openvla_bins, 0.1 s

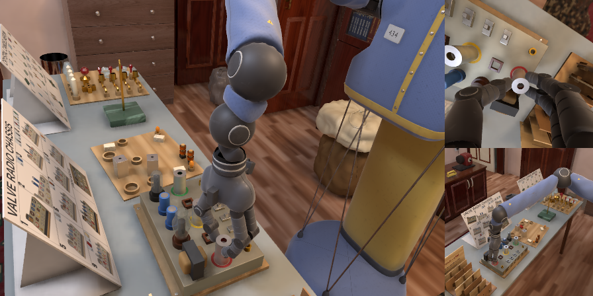R 1 187 703, -6 85 52, 77 37 -52, 20, tips 0 -22 176, 15 20 178, -15 21 178. Base. Camera 651, 8 -83 -55

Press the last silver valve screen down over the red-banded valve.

128 128 128 128 128 128 38 128 127 128 128 129 128 128 129 128 128 128 128
